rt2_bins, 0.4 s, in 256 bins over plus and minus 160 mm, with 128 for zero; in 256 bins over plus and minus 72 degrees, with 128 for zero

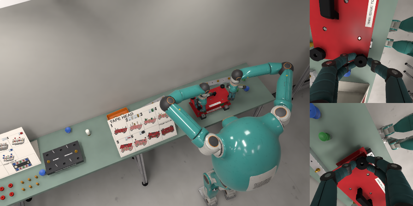R 392 -154 978, 0 0 -100, -87 49 0, 22, tips 0 -20 145, 12 19 146, -12 19 146. L 387 90 976, 2 1 -100, -100 -9 -2, 22, tips 0 20 145, 12 -19 147, -12 -19 147. Base. Camera -490 720 2639, 52 -18 -83, -38 -93 -4

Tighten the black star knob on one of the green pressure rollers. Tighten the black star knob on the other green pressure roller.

0 127 128 128 129 128 42 240 128 128 128 128 128 128 128 128 128 129 129 128 129 129 42 240 128 128 128 128 128 128 128 128 128 128 128 128
